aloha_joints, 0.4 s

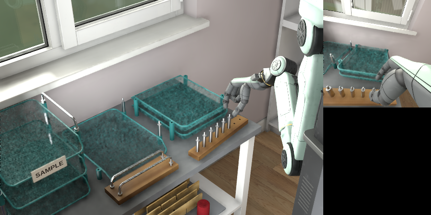R joints 19 -6 126 36 -93 -8, 476 37 109, -7 43 -90, 99 17 0, 23, tips 20 27 149, 20 85 150, 8 52 89, -13 48 79. Torso joints 593. Base. Camera -743 680 1032, 79 -24 -56, -31 -95 -3
[0.324, -0.100, 2.199, 0.630, -1.618, -0.147, 0.20, 0.020, 0.027, 0.149, 0.020, 0.085, 0.150, 0.008, 0.052, 0.089, -0.013, 0.048, 0.079, 0.593, 0.000, 0.000, 0.000]

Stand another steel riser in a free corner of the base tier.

[0.321, -0.135, 2.125, 0.628, -1.529, -0.209, 0.12, 0.020, 0.034, 0.149, 0.020, 0.081, 0.150, 0.008, 0.052, 0.089, -0.013, 0.048, 0.080, 0.593, 0.000, 0.000, 0.000]
